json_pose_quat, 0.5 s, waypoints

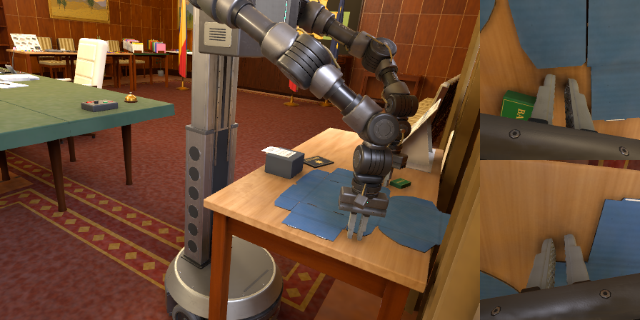R 598 -226 13, -1 0 -100, -92 -40 0, 13. L 554 208 12, 0 0 -100, -98 21 0, 13. Base. Camera 781 -1012 469, -55 76 -35, 79 61 7
{"right": {"position": [0.598, -0.226, 0.013], "rotation": [0.001, 0.838, -0.546, -0.002], "gripper": 0.013}, "left": {"position": [0.554, 0.208, 0.012], "rotation": [0.002, 0.629, -0.777, -0.001], "gripper": 0.013}, "base": [0.000, 0.000, 0.000]}

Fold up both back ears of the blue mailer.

{"right": {"position": [0.597, -0.217, 0.012], "rotation": [0.000, 0.838, -0.546, 0.000]}, "left": {"position": [0.554, 0.199, 0.012], "rotation": [-0.001, 0.629, -0.777, 0.002]}}
